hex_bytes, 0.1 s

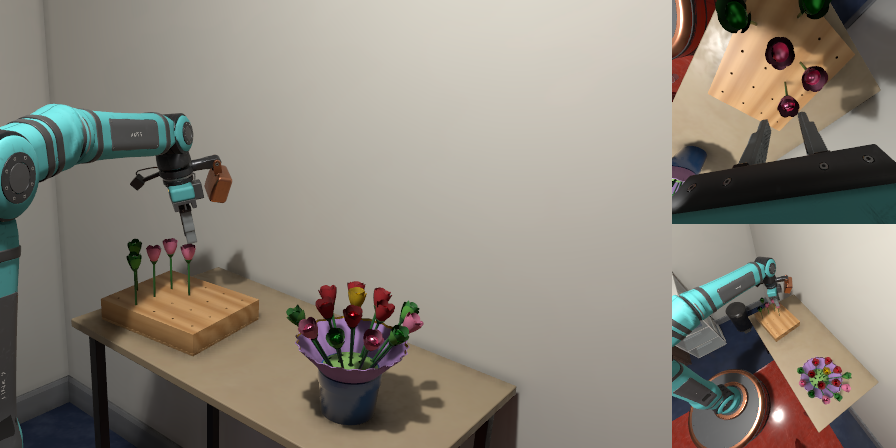R -288 535 1466, 18 98 5, -31 1 95, 39. Base. Camera 735, 2 32 95, 100 -6 0

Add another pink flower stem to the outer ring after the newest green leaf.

8038057FC7F9800803A4A800800800
